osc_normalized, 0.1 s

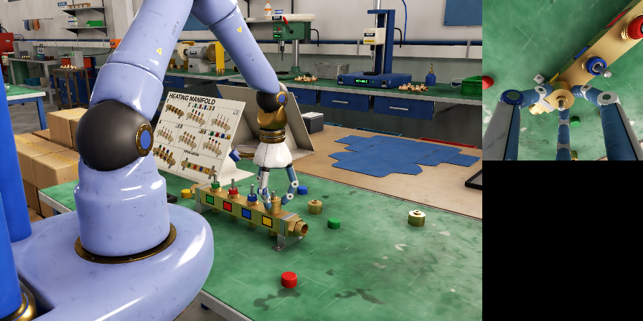R 487 50 100, 0 0 -100, 97 26 0, 34, tips 0 -26 146, 19 13 146, -21 15 146. Base. Camera -257 -576 506, 68 67 -30, 69 -72 -3

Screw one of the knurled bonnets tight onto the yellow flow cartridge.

[0.002, -0.001, 0.000, 0.000, 0.000, -0.311, 0.73, 0.000, 0.000, 0.000, 0.000, 0.000, 0.000, 0.000, 0.000, 0.000, 0.000, 0.000, 0.000]
